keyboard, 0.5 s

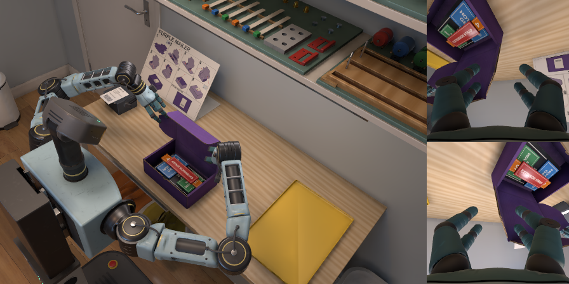R 114 1021 867, -1 83 56, -96 -16 22, 61, tips 18 -40 131, 19 37 132, -19 38 132, -19 -38 132. L -128 1021 1102, 55 83 1, -25 16 96, 64, tips 19 43 131, 19 -37 132, -19 -39 131, -19 38 132. Base. Camera 2031, 6 73 68, 100 -8 0

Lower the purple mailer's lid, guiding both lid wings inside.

R> d31 f2 w16 k8 e20 j27 z19 L> d15 f1 w33 k28 q20 j7 z16
